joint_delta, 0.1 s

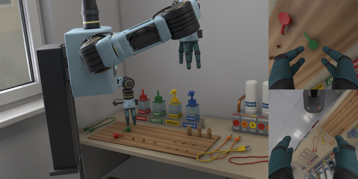R joints 109 21 -88 98 109 -96 -12, 411 -17 1257, 0 0 -100, 0 100 0, 112, tips 19 -66 131, 19 66 131, -19 66 131, -19 -66 131. L joints -52 34 33 109 48 -74 -104, 186 498 868, 0 0 -100, -2 100 0, 46, tips 19 31 131, 19 -31 131, -19 -31 131, -19 31 131. Torso joints 858. Base. Camera 112 -1282 1482, 6 97 -24, 99 -8 -8

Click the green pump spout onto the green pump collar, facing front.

L513501481478493515497499t500499500i500500500m500501500r500500500 B500500500
